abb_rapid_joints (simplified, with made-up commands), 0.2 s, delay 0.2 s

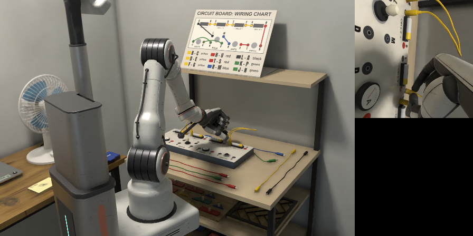R joints -34 18 123 -128 35 68, 645 218 814, 57 -51 -64, 67 75 0, 0, tips 24 53 154, 26 79 157, 9 64 90, -15 61 80, -31 59 73. Torso joints 380. Camera -537 -967 1519, 56 75 -34, 79 -61 -5
MoveAbsJ [-33.7,17.6,123.5,-128.2,35.3,67.9], v10, fine, tool0;
g_MoveTo 0.0;
Set_thumb [24.0,52.9,154.3];
Set_index [25.9,79.1,156.8];
Set_middle [9.4,63.9,89.8];
Set_ring [-14.8,60.7,80.3];
Set_little [-31.0,59.5,72.7];
Set_torso [379.9];

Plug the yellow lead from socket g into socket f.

MoveAbsJ [-35.4,16.9,124.6,-127.3,36.7,67.4], v40, fine, tool0;
Set_thumb [25.1,57.5,152.3];
Set_index [26.9,74.5,154.9];
Set_middle [9.3,64.2,89.6];
Set_ring [-14.8,60.7,79.3];
Set_little [-30.2,59.5,72.8];
